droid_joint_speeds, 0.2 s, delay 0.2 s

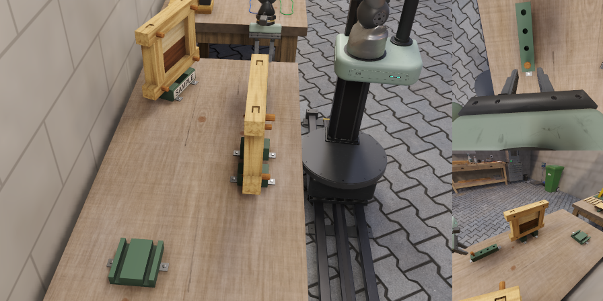R joints 68 17 2 120 26 40 -90, 281 -380 129, 31 2 -95, 8 -100 0, 38. Torso joints 413. Base. Camera 1828 -258 1006, -75 -12 -65, -17 99 0

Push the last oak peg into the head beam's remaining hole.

[-0.01, 0.06, 0.01, 0.01, 0.02, -0.06, -0.02, 0.66, 0.000, 0.000, 0.000, 0.00]
